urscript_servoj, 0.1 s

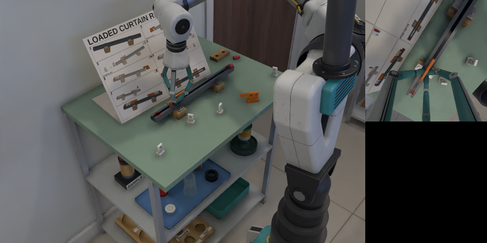R joints 111 31 -106 103 -84 78 74, 507 -38 63, 7 0 -100, -100 6 -7, 2, tips 0 -11 199, 4 3 199, -5 3 199. Torso joints 257. Camera -194 716 864, 50 -56 -66, -77 -64 -4
servoj([1.9418, 0.5433, -1.8477, 1.8040, -1.4653, 1.3611, 1.2888])
rq_move(252)
set_thumb([0.000, -0.011, 0.199])
set_index([0.004, 0.003, 0.199])
set_middle([-0.005, 0.003, 0.199])
set_torso([0.257])

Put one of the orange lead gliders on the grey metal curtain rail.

servoj([1.9474, 0.6000, -1.8546, 1.8336, -1.4710, 1.3683, 1.2607])
rq_move(246)
set_thumb([0.001, 0.004, 0.193])
set_index([-0.010, -0.010, 0.191])
set_middle([0.007, -0.007, 0.193])
